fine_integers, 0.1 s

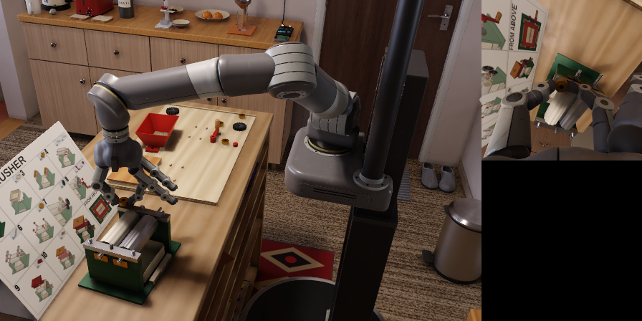R 538 357 145, 0 0 -100, -95 -32 0, 19, tips 0 -23 175, 30 122 159, 0 19 178, -30 125 157. Base. Camera 37 1229 877, 19 -82 -53, -97 -25 4
53790,35668,14532,-25560,18264,5,1869,0,-2273,17529,3034,12225,15920,0,1926,17751,-3034,12486,15686,0,0,0

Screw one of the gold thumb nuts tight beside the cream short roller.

53801,35685,14523,-25626,18162,1,400,0,-873,17029,3034,12525,15620,0,-274,16851,-3034,12786,15386,19,1,-5
